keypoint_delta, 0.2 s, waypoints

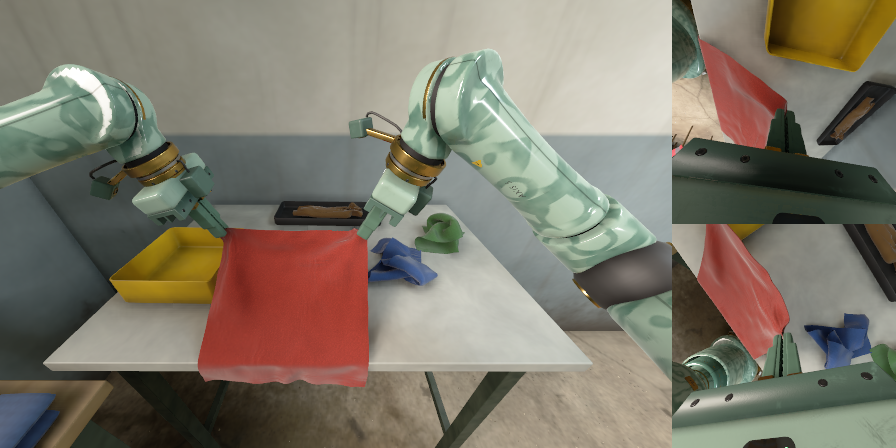R 51 203 312, -34 91 24, 39 -10 92, 2. L -212 220 340, 27 93 23, -1 -24 97, 2. Base. Head 0 32. Camera 1241, 0 52 85, 100 0 0

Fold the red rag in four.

R500514526501500504498501495 L500512521500500502500502493 B500500500 E499500
